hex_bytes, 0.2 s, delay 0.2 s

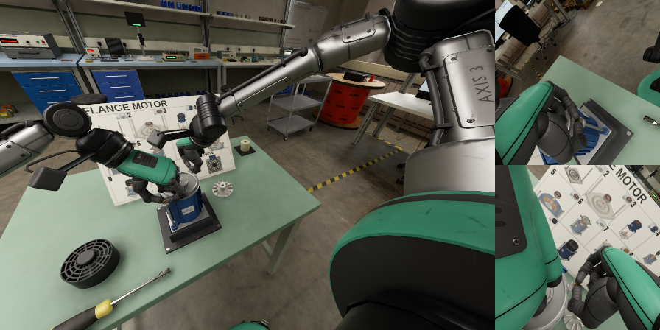R -140 331 370, 1 100 -2, -68 2 73, 0, tips 18 35 105, 19 56 108, 6 44 64, -10 42 57, -22 42 51. L -168 330 248, 0 100 1, -99 0 -17, 0, tips 17 -35 106, 19 -56 108, 7 -44 63, -10 -42 57, -22 -41 52. Base. Head -33 32. Camera 492, 5 63 78, 100 -8 0

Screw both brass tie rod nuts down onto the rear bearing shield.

80B7F98007F27EA7B7FA47FF7D68008018257FF8008008008008008008008008007FB8037FE7F58037D4FB280281C8008007E8800800800800800800800800800800800800800800800
